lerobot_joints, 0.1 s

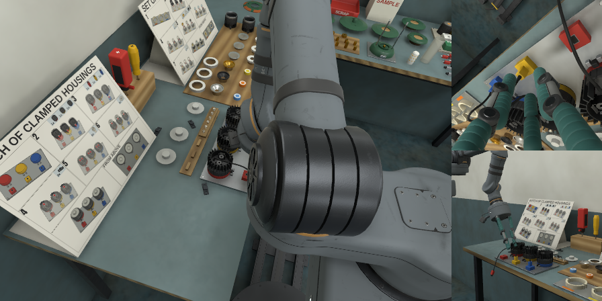R joints -9 83 66 134 26 -57 -68, 276 -344 884, 0 -49 -87, 0 87 -49, 28. Torso joints 910. Base. Camera 272 203 1521, 10 -62 -78, -96 -28 10
{"j1.pos": -9.1, "j2.pos": 83.5, "j3.pos": 65.5, "j4.pos": 134.3, "j5.pos": 25.6, "j6.pos": -56.7, "j7.pos": -68.2, "grip.pos": 22, "t1.pos": 909.9, "forward.pos": 0.0, "left.pos": 0.0, "turn_left.pos": 0.0}

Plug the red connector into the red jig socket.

{"j1.pos": -9.6, "j2.pos": 83.8, "j3.pos": 65.5, "j4.pos": 134.6, "j5.pos": 25.8, "j6.pos": -57.4, "j7.pos": -67.9, "grip.pos": 21, "t1.pos": 909.9, "forward.pos": 0.0, "left.pos": 30.6, "turn_left.pos": 0.0}
